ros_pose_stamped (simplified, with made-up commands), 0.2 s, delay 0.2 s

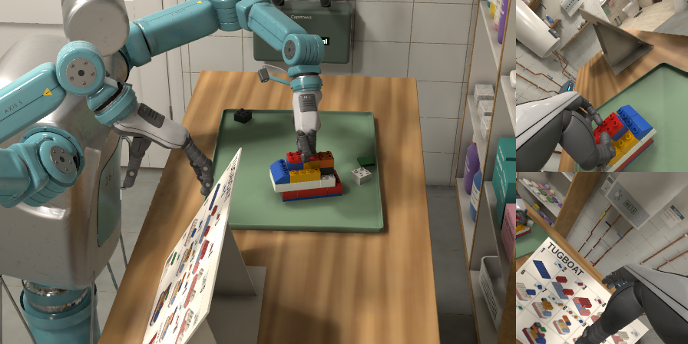R 369 -392 320, 0 0 -100, 100 0 0, 96, tips 15 -12 123, 21 106 124, 4 106 125. L 556 64 89, 0 0 -100, -23 97 0, 8, tips 18 -31 106, 18 -63 107, 7 -45 63. Base. Camera 620 -1457 1036, -9 84 -54, 100 10 -1
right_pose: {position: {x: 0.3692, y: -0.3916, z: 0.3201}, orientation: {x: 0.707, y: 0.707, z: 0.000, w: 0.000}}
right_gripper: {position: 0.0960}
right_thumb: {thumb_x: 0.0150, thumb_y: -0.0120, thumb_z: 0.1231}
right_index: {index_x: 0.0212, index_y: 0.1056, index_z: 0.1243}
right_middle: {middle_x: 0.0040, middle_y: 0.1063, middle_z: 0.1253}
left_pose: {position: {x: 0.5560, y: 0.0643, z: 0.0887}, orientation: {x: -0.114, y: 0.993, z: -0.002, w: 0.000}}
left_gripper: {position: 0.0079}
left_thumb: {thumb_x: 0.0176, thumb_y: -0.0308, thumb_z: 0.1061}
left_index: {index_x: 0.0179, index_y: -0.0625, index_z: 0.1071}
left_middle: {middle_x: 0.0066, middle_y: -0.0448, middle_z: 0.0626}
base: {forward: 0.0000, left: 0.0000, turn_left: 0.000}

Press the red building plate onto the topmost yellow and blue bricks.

right_pose: {position: {x: 0.3696, y: -0.3916, z: 0.3204}, orientation: {x: 0.707, y: 0.707, z: 0.000, w: 0.000}}
left_pose: {position: {x: 0.5560, y: 0.0644, z: 0.0882}, orientation: {x: -0.114, y: 0.993, z: -0.002, w: 0.000}}
left_gripper: {position: 0.0110}
left_thumb: {thumb_x: 0.0176, thumb_y: -0.0280, thumb_z: 0.1068}
left_index: {index_x: 0.0178, index_y: -0.0649, index_z: 0.1075}
left_middle: {middle_x: 0.0066, middle_y: -0.0448, middle_z: 0.0625}
base: {forward: -0.0001, left: 0.0002, turn_left: 0.000}
